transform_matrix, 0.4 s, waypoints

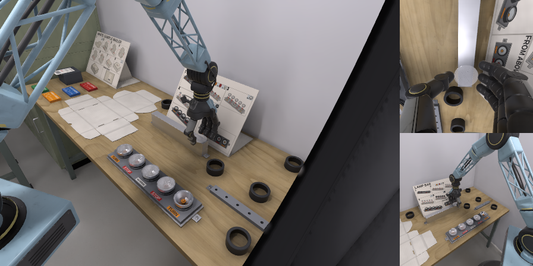R 676 -268 935, 2 -1 -100, 90 -44 2, 54, tips 0 -40 176, 30 36 178, 0 37 178, -30 37 178. Camera -55 -470 1487, 79 22 -58, 30 -95 4
matrix: 0.435 0.900 0.020 0.676 0.900 -0.435 -0.010 -0.268 0.000 0.022 -1.000 0.935; gripper: 0.054; thumb: 0.000 -0.040 0.176; index: 0.030 0.036 0.178; middle: 0.000 0.037 0.178; ring: -0.030 0.037 0.178

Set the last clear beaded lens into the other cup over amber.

matrix: 0.428 0.904 0.022 0.677 0.904 -0.427 -0.016 -0.268 -0.005 0.026 -1.000 0.934; gripper: 0.053; thumb: 0.000 -0.041 0.176; index: 0.030 0.026 0.178; middle: 0.000 0.036 0.178; ring: -0.030 0.027 0.178
